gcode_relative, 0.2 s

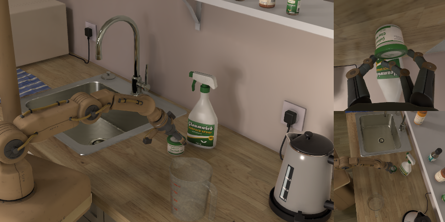R 271 548 57, 22 62 -76, -89 44 9, 33, tips 0 -33 122, 10 41 123, -10 -12 115. Camera 889 -739 886, -41 79 -45, 88 47 3

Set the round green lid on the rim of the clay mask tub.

G91 G1 X0.0 Y0.0 Z0.0 A0.0 B0.0 C0.0 S19.4
M100 (thumb) 0.0 -19.6 4.9
M100 (index) 0.0 28.3 5.1
M100 (middle) 0.0 1.1 0.6
